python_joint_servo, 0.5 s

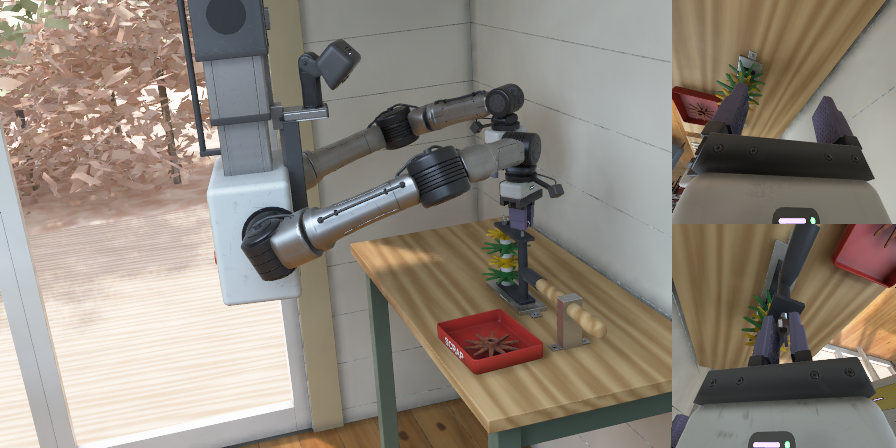R joints 115 18 -113 76 -63 83 -81, 601 -89 208, 0 0 -100, -74 -67 0, 16. L joints 104 22 -85 65 98 -104 -23, 632 144 268, 0 -1 -100, 93 38 0, 80. Torso joints 528. Base. Camera 113 -1828 868, 4 94 -33, 99 -7 -10
right.servo_j([2.005, 0.317, -1.970, 1.322, -1.107, 1.449, -1.412])
right.gripper.move(0.016)
left.servo_j([1.813, 0.382, -1.481, 1.142, 1.707, -1.820, -0.394])
left.gripper.move(0.080)
torso.move(0.528)
base.move(0.000, 0.000, 0.000)

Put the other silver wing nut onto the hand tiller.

right.servo_j([1.995, 0.321, -1.974, 1.334, -1.118, 1.435, -1.405])
right.gripper.move(0.000)
left.servo_j([1.813, 0.383, -1.481, 1.143, 1.707, -1.820, -0.394])
